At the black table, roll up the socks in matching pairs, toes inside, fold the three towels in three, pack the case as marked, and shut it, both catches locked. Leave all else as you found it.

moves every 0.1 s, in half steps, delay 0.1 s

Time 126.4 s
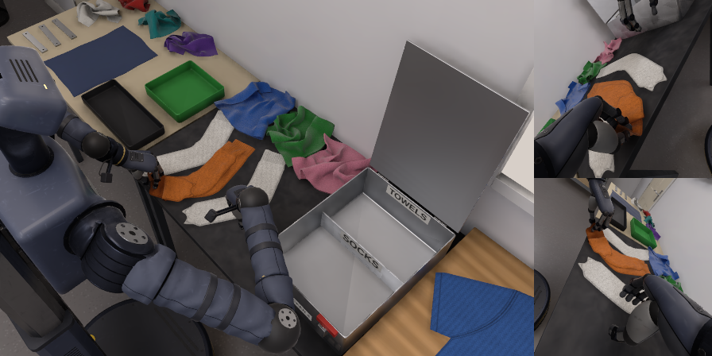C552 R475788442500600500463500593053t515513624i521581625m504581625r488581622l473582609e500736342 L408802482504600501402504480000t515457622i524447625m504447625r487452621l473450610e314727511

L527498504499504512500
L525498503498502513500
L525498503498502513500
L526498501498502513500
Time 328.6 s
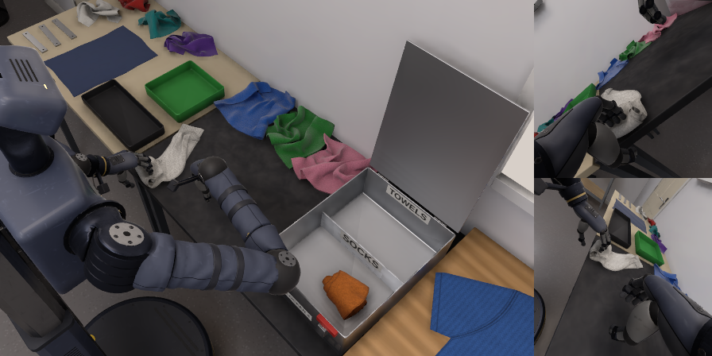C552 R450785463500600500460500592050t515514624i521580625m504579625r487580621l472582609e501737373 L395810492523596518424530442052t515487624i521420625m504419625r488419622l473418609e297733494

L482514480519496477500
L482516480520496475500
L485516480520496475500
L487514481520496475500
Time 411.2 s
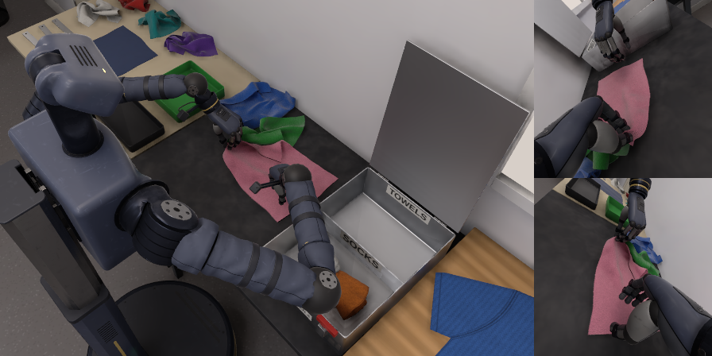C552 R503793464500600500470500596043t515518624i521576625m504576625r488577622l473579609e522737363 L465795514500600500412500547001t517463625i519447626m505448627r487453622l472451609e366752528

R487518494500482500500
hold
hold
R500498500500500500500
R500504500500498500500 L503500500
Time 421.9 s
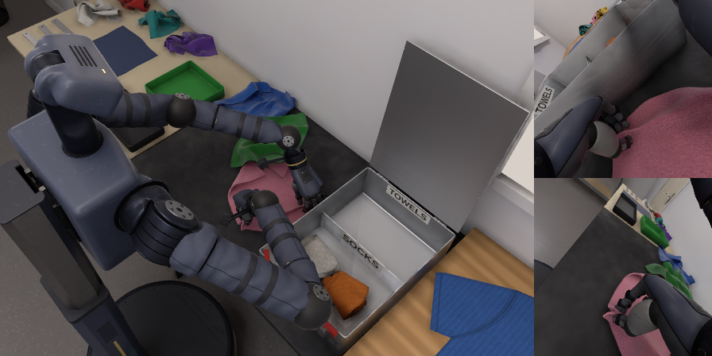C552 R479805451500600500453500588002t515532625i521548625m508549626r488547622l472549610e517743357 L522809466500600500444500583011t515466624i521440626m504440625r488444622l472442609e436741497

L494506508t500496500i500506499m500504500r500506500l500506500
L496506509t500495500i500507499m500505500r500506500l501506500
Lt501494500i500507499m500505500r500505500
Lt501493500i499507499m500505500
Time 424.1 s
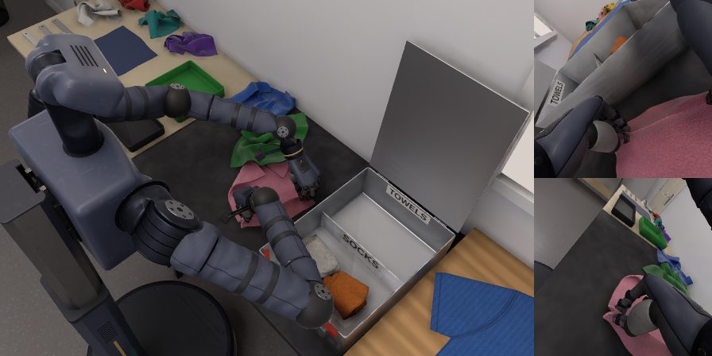C552 R479801451500600500453500588002t515532625i521548625m508549626r488547622l472549610e518742357 L520803471500600500438500578000t511461625i519448626m504444626r487453622l473451609e432739505

R500440507 L490434535500486500500e480462550
R499432512 L493428539500486500500
R498430510 L490430542500486500500
R496430509 L491428540500486500500
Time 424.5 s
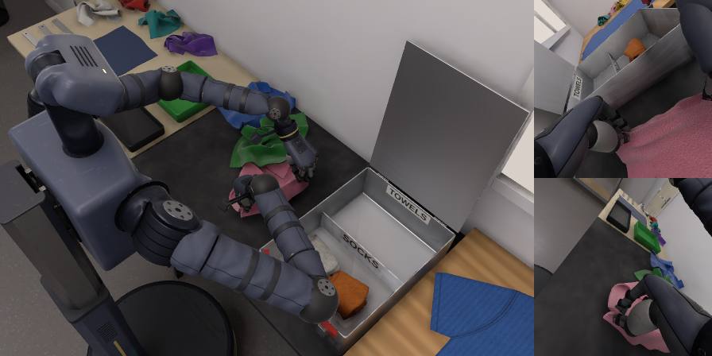C552 R479789453500600500453500588002t515532625i521548625m508549626r487548622l472549610e520739358 L518789478500600500430500572000t511460625i519448626m504444626r487453622l473451609e427732515

R496430509r500499499 L491428540500486500500
R497430508 L491426540500486500500
R497430508 L493428541500486500500
R494434505 L496430531502490501500e488456521
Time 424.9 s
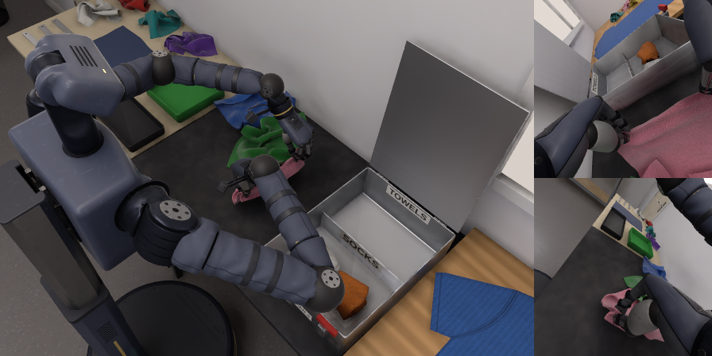C552 R479774456501600501453500588002t515532625i521548625m508549626r487549622l472549610e523734362 L515774486500600499423500564000t511460625i519448626m504444626r487453622l473451609e423725522

R492436501 L497432518503494500500e494454515
R493434500 L500430510501496498500
R493434500 L501432508500496500500
R492436501 L500432510500494500500
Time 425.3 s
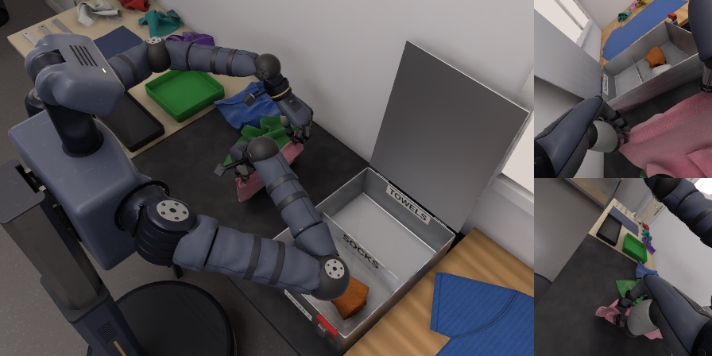C552 R479759457501600501453500588002t514532625i521548625m508549626r487549622l472549610e526729366 L514760489500600499420500561000t511460625i519448626m504444626r487453622l473451609e421717526

R492436501e512466521 L500432510
R492434501 L500432510501496498500
R493434500 L500432510501496498500
R493434500 L499432509503496500500e500458503
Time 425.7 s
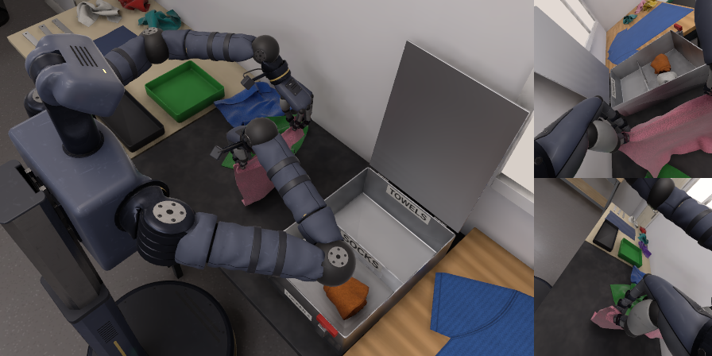C552 R478746458501600501453500588002t514532625i521548625m508549626r487549622l472549610e528722370 L514746489500600499419500558000t511460624i519448626m504444626r487453622l473451609e421710527

R493440500 L500436507503496500500
R493462500 L503458507
hold
L503498507
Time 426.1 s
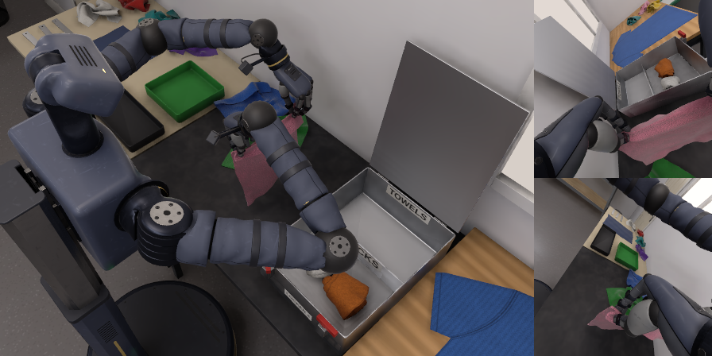C552 R477735458501600501453500588002t514532625i521548625m508549626r487549622l472549610e529716375 L513736490500600500417500556000t511460624i519448626m504444626r487453622l473451609e421703527

hold
hold
hold
hold
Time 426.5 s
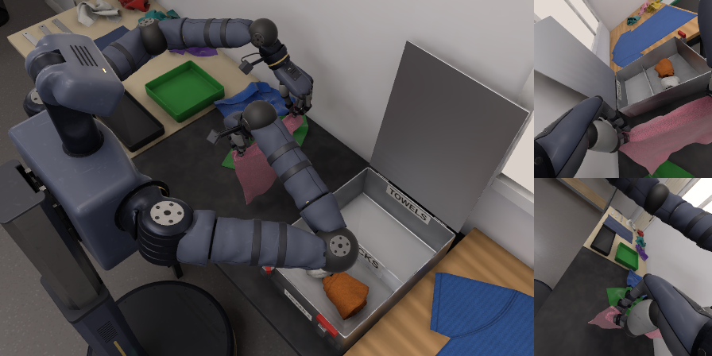C552 R477735458501600501453500588002t514532625i521548625m508549626r487549622l472549610e529716375 L513736490500600500417500556000t511460624i519448626m504444626r487453622l473451609e420703527

hold
hold
hold
hold
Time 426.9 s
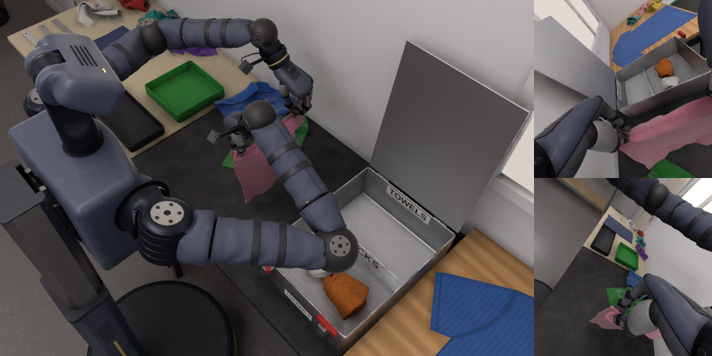C552 R477735458501600501453500588002t514532625i521548625m508549626r487549622l472549610e529716375 L513736490500600500417500556000t511460624i519448626m504444626r487453622l473451609e420703527

hold
hold
hold
hold
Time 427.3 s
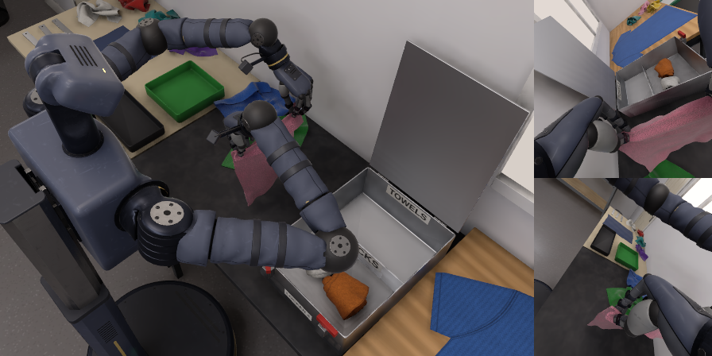C552 R477735458501600501453500588002t514532625i521548625m508549626r487549622l472549610e529716375 L513735490500600500417500556000t511460624i519448626m504444626r487453622l473451609e420703527

hold
hold
hold
hold
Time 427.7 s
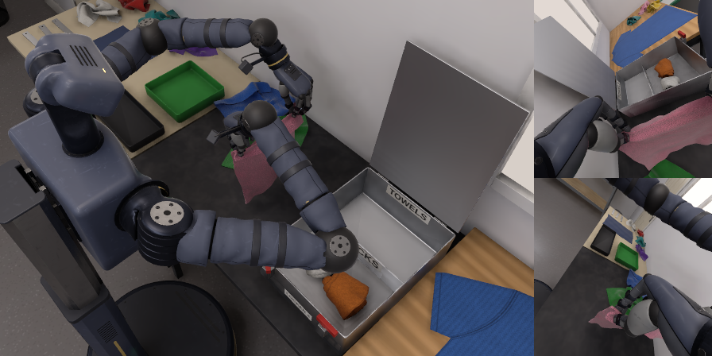C552 R477735458501600501453500588002t514532625i521548625m508549626r487549622l472549610e529716375 L513735490500600500417500556000t511460624i519448626m504444626r487453622l473451609e420703527

hold
hold
hold
hold
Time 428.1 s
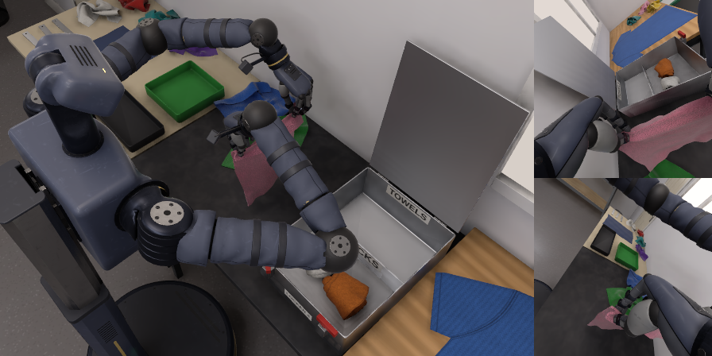C552 R477735458501600501453500588002t514532625i521548625m508549626r487549622l472549610e529716375 L513736490500600500417500556000t511460624i519448626m504444626r487453622l473451609e420703527

hold
hold
hold
hold
hold
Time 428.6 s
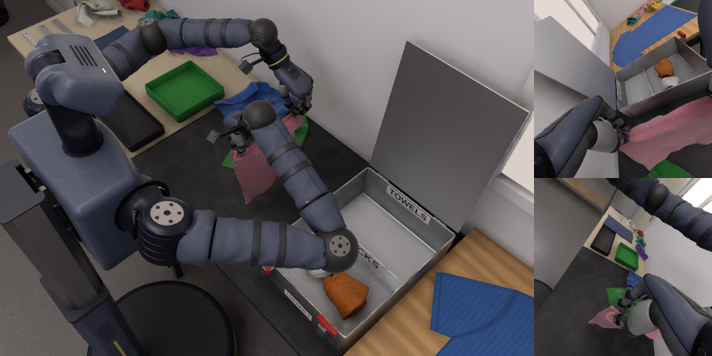C552 R477735458501600501453500588002t514532625i521548625m508549626r487549622l472549610e529716375 L513735490500600500417500556000t511460624i519448626m504444626r487453622l473451609e420703527

hold
hold
hold
B497500500
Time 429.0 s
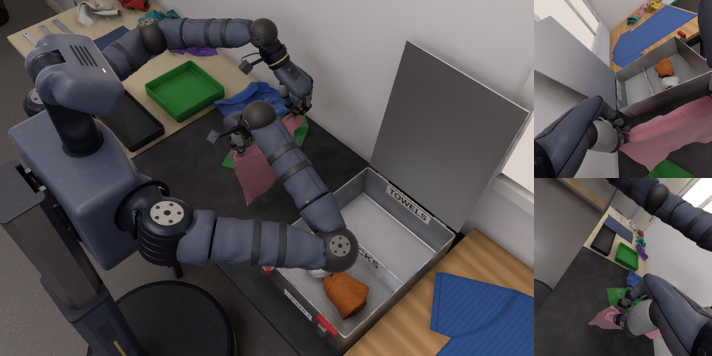C552 R477735458501600501453500588002t514532625i521548625m508549626r487549622l472549610e529716375 L513736490500600500417500556000t511460624i519448626m504444626r487453622l473451609e420703527

B485500500
B469500500
B457500500
B455500500
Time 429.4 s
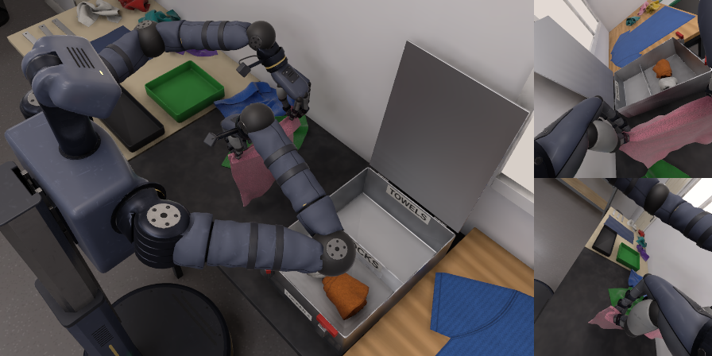C552 R474736455500600500453500588002t514532625i521548625m508549626r487549622l472549610e525716370 L510737487499600499417500556000t511460624i519448626m504444626r487453622l473451609e416703523

B461500501
B474500501
R509508508
hold
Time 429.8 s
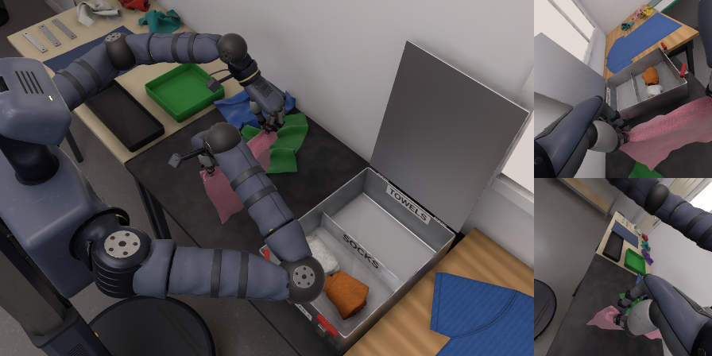C552 R459734441502600501453499588002t514532625i521548625m508549626r487549622l472549610e513716360 L495734473501600501417500556000t511460624i519448626m504444626r487453622l473451609e404703512

hold
hold
hold
hold
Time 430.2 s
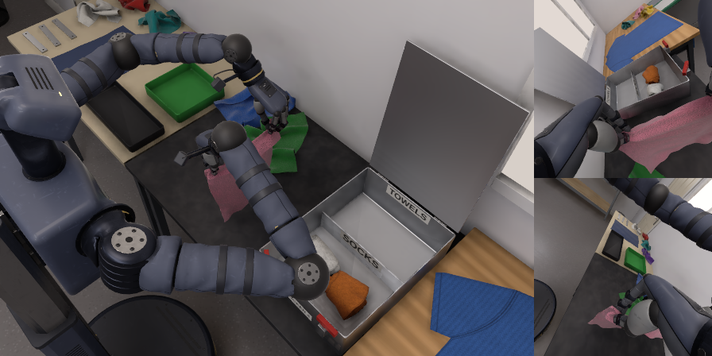C552 R461736443500600500453500588002t514532625i521548625m508549626r487549622l472549610e513716360 L497736476499600500417500556000t511460624i519448626m504444626r487453622l473451609e404703512

hold
hold
hold
hold
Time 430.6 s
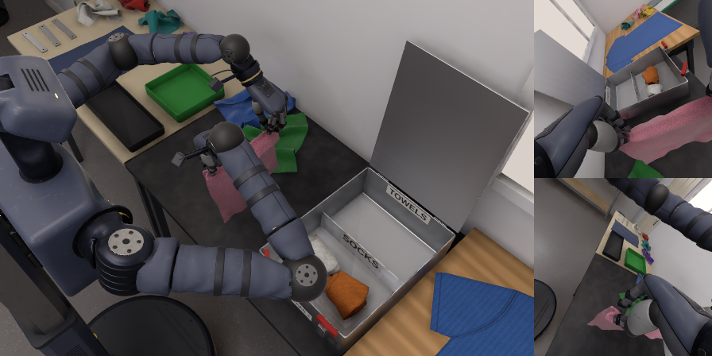C552 R461735443501600501453500588002t514532625i521548625m508549626r487549622l472549610e513716360 L497736475500600500417500556000t511460624i519448626m504444626r487453622l473451609e404703512

R497498498500500500500 L497498498500500500500
hold
hold
hold
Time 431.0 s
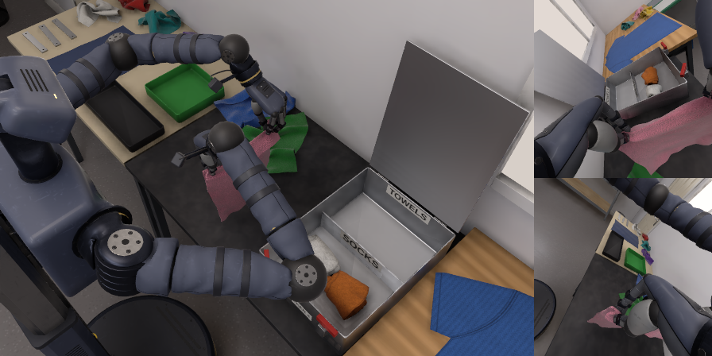C552 R461735443501600501453500588002t514532625i521548625m508549626r487548622l472549610e513716360 L496735474499600500417500556000t511460624i519448626m504444626r487453622l473451609e404703512

hold
hold
hold
hold
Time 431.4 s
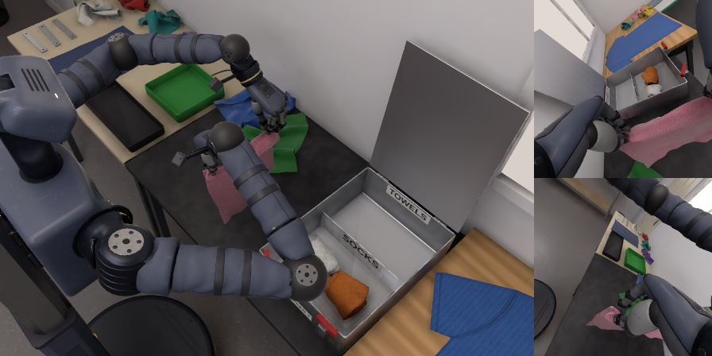C552 R461735443501600501453500588002t514532625i521548625m508549626r487548622l472549610e513716360 L496735475499600500417500556000t511460624i519448626m504444626r487453622l473451609e404703512

hold
hold
hold
hold
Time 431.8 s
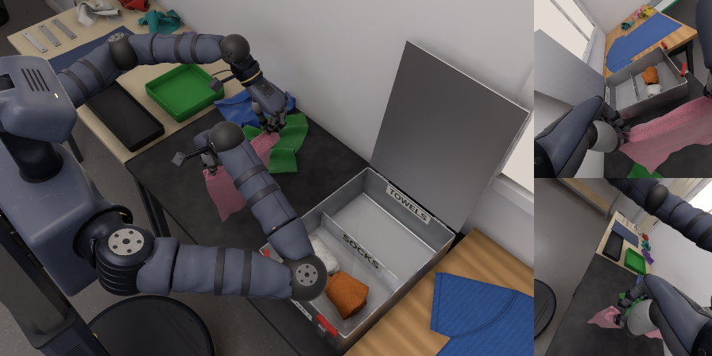C552 R461735443501600501453500588002t514532625i521548625m508549626r487548622l472549610e513716360 L496736475499600500417500556000t511460624i519448626m504444626r487453622l473451609e404703512

hold
hold
hold
hold
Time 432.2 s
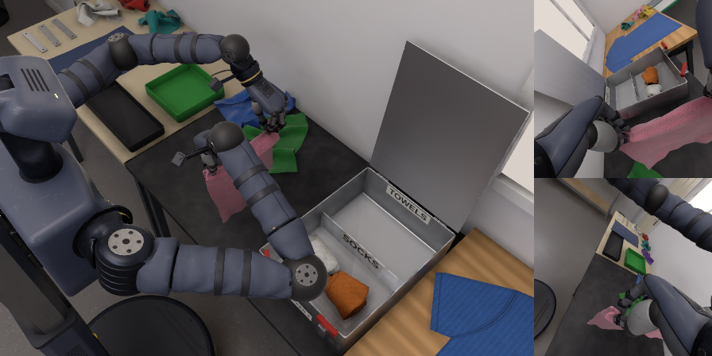C552 R461735443501600501453500588002t514532625i521548625m508549626r487548622l472549610e513716360 L496736475499600500417500556000t511460624i519448626m504444626r487453622l473451609e404703512

hold
hold
hold
hold
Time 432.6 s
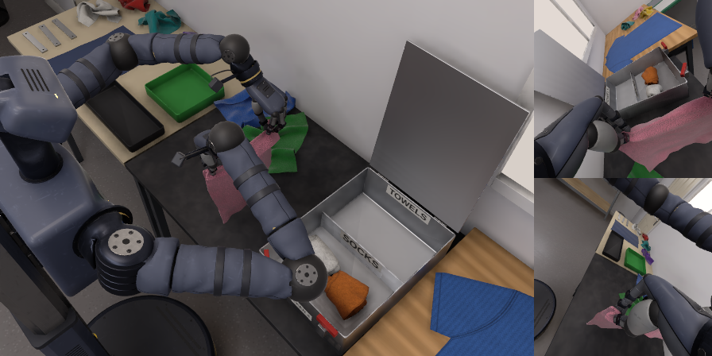C552 R461735443501600501453500588002t514532625i521548625m508549626r487548622l472549610e513716360 L496735475499600500417500556000t511460624i519448626m504444626r487453622l473451609e404703512

hold
hold
hold
hold
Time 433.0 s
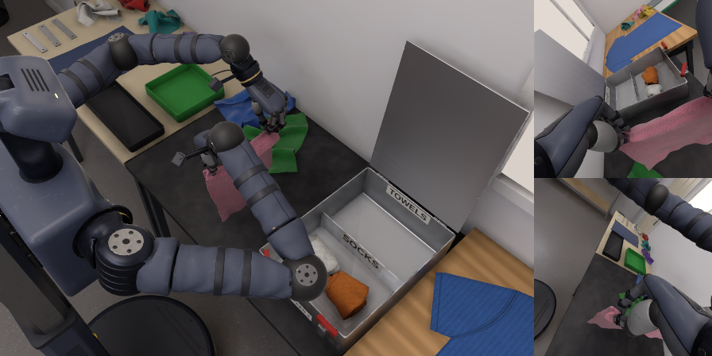C552 R461735443501600501453500588002t514532625i521548625m508549626r487548622l472549610e513716360 L496736475499600500417500556000t511460624i519448626m504444626r487453622l473451609e404703512

hold
hold
hold
hold
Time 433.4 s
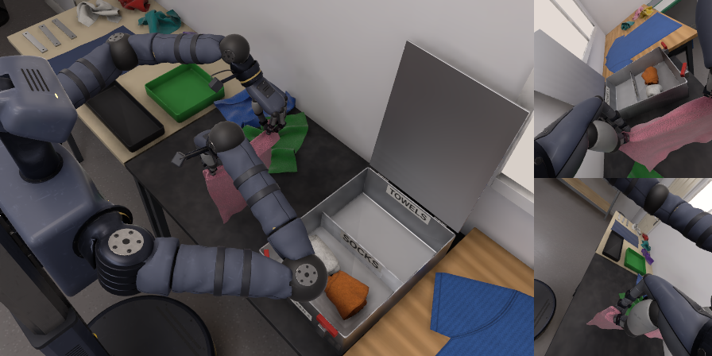C552 R461735443501600501453500588002t514532625i521548625m508549626r487548622l472549610e513716360 L496736475499600500417500556000t511460624i519448626m504444626r487453622l473451609e404703512

hold
hold
R517506475 L520504478
R534512451 L538508453
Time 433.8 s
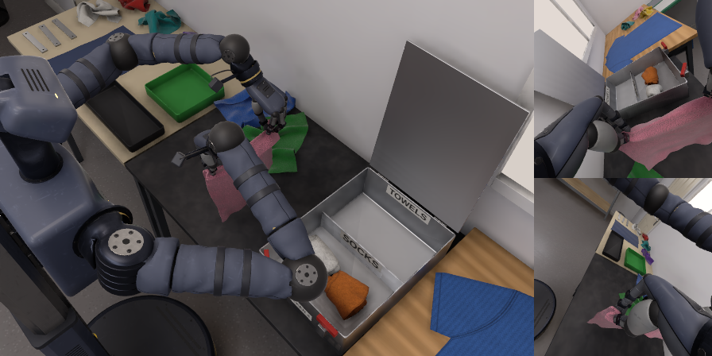C552 R461735443501600501453500588002t514532625i521548625m508549626r487548622l472549610e513716360 L496736475499600500417500556000t511460624i519448626m504444626r487453622l473451609e404703512

R545514436 L548512438
R548512434 L549512437
R545512439 L547512440501500498500
R539516447 L541514448e538498456
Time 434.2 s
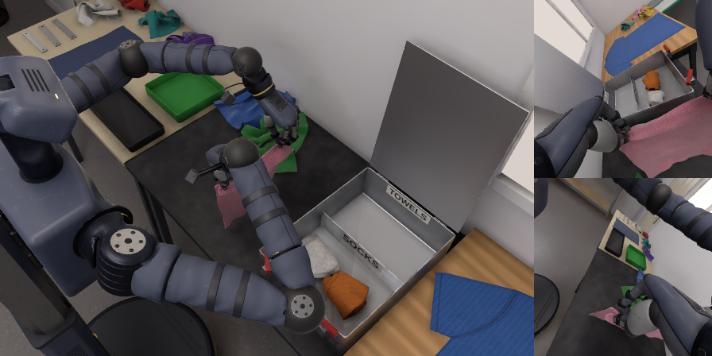C552 R470737432501600501453499588002t514532625i521548625m508549626r487548622l472549610e510716342 L505738463499600500417499556000t511460624i519448626m504444626r487453622l473451609e413703504

R521530470 L522528472e522504476
R501544496 L501542498
R477548526 L479548530
R461546546 L463548550
